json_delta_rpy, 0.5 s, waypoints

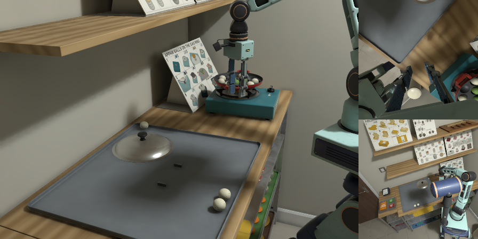R 414 186 191, 0 -1 -100, 100 -6 0, 42. Base. Camera -445 1084 595, 74 -55 -39, -60 -80 -2

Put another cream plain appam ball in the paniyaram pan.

{"arm": {"position": {"x": -119.7, "y": 150.3, "z": -41.0}, "rotation": {"roll": 0.3, "pitch": 0.2, "yaw": -11.7}}}
